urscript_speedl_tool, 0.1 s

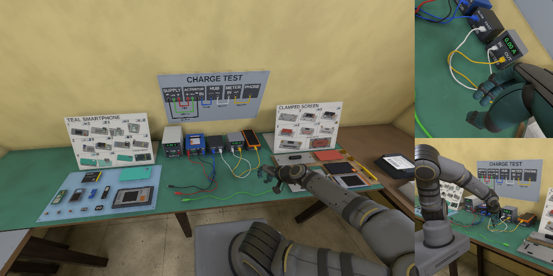R 265 595 338, 0 100 2, -39 -2 92, 17, tips 13 25 104, 21 54 105, 6 54 106. Base. Head -6 44. Camera 689, 0 69 72, 100 0 0

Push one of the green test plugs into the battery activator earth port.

speedl(in_tool([-0.172, -0.088, 0.042, 0.02, 0.02, 0.58]), a=5)
rq_move(200)
set_thumb([0.000, 0.000, 0.000])
set_index([0.000, 0.000, 0.000])
set_middle([0.000, 0.000, 0.000])
set_base([0.000, 0.000, 0.00])
set_head([0.00, 0.00])
